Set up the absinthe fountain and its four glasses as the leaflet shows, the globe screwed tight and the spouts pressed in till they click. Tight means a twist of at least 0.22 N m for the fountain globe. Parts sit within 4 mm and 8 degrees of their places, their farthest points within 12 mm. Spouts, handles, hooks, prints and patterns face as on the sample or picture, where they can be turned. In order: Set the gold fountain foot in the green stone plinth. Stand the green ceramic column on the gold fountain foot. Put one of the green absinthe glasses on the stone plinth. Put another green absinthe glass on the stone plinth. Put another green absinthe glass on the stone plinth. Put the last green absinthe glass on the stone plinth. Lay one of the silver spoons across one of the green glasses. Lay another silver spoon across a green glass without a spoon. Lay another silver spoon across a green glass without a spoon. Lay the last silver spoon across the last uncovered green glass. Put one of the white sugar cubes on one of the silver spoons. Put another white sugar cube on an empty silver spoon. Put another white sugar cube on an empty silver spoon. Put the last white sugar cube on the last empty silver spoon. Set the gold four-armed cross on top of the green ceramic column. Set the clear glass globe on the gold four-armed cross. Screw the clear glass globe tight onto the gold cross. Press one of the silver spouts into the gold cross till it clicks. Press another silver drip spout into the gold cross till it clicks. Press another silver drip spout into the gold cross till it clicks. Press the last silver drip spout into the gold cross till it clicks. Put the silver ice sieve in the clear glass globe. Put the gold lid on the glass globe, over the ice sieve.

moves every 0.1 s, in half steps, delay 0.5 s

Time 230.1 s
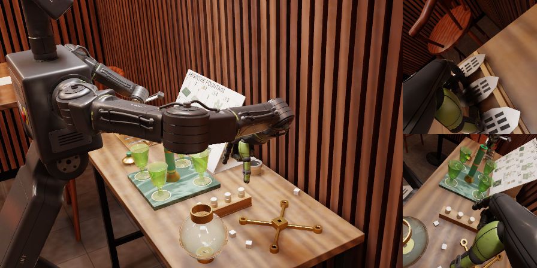C525 R513661524477597488454500589072t515488623i515606623m506543574r490540566l479540559e486597460 L417710710500600500549500413028t516483606i516423608m506457574r490460566l479461559e368617679

Li501505500
Lt501498500i501505500
Li501505500
Lt500501500i500502499
Lt499498499i500503498m500500498r500500498l500500499
Lm500500497r500500497l501500497
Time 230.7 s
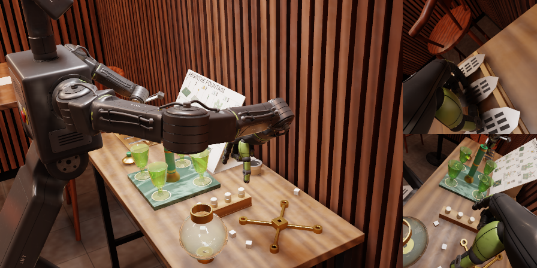C525 R513661524477597488454500589072t515488623i515606623m506543574r490540566l479540559e486597460 L417710710500600500549500413021t516478606i517428608m506457574r490460566l479461559e368617679

Lt500495499i500504499m500500497
Li501506499m500500497r500500497
Lt501495498m500500497r500500497l500500498
Li501507498m500500497l500500498
Lt500494497i501508497m500500497r500500497l500500498
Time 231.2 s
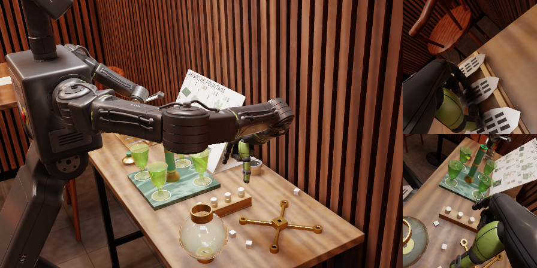C525 R513661524477597488454500589072t515488623i515606623m506543574r490540566l479540559e486597460 L417710710500600500549500413020t516478607i517431607m506456573r490460564l479461558e368617679

Lt500493497m500500497r500500497l501499498
hold
Lm500500497r500499498l500499498
hold
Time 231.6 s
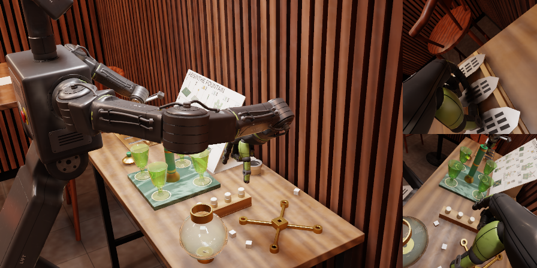C525 R513661524477597488454500589072t515488623i515606623m506543574r490540566l479540559e486597460 L417710710500600500549500413020t517478607i517431608m506456569r490460561l479461555e368617679

hold
Lm500499498r499499498l500499499
hold
hold
hold
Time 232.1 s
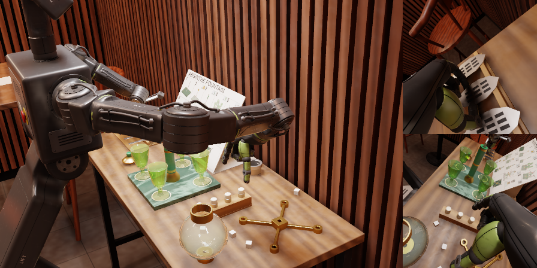C525 R513661524477597488454500589072t515488623i515606623m506543574r490540566l479540559e486597460 L417710710500600500549500413019t517478607i517431608m506456564r491459558l479460552e368617679

Lr500498499l500499499
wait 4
L501482496500502500500
L507466488500506500500
L528458466500522500500e499476504
L548460441500538500500e505478504
L558462429500552500500
L557464427500560500500
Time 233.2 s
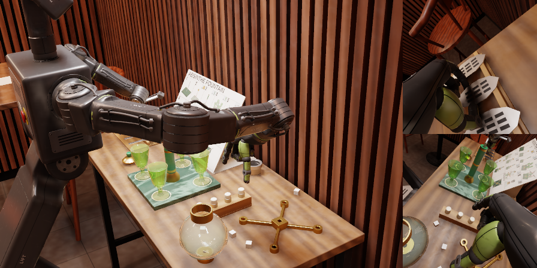C525 R513661524477597488454500589072t515488623i515606623m506543574r490540566l479540559e486597460 L417710710500600500549500413020t517478607i517431608m506455563r490457555l478458551e367616679

L552464434498562499500
L548466438498562499500
L545468441498562499500
L544470443500562497500e496484502
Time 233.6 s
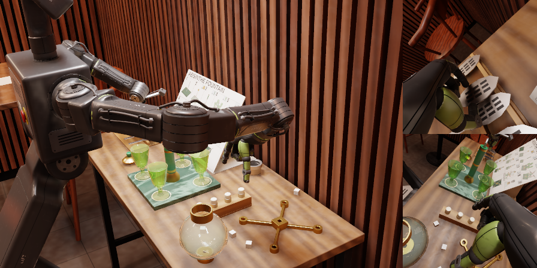C525 R513661524477597488454500589072t515488623i515606623m506543574r490540566l479540559e486597460 L424702701500600500530500405020t517478607i517430608m506455563r490457555l478458551e367612680

L540470445500562497500e499480502
L539470446500562500500e496484502
L537472445500562500500e500490500
L538472444498562499500
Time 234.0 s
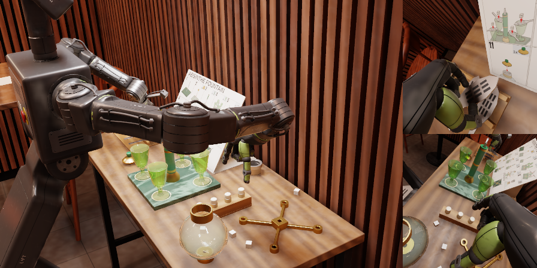C525 R513661524477597488454500589072t515488623i515606623m506543574r490540566l479540559e486597460 L436694686499600500484500401020t517478607i517430608m506455563r490457555l478458551e366610680

L538472444498562499500
L538470444498562499500
L538470441500562500500
L538470438500562500500e527478502
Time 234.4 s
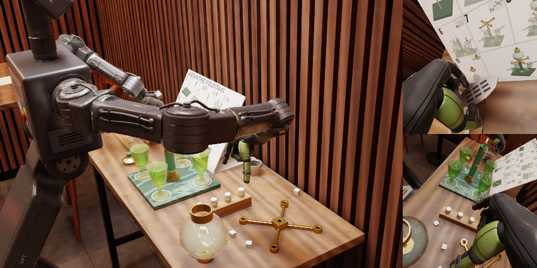C525 R513661524477597488454500589072t515488623i515606623m506543574r490540566l479540559e486597460 L446688673500600500436500423020t517478607i517430608m506455563r490457555l478458551e365607680

L537472432498562499500e536474501
Re502502501 L538474428498560499500e547472497
L540478419498558499500t499494497i502509497e559474494
L540486416500556500500e570476490
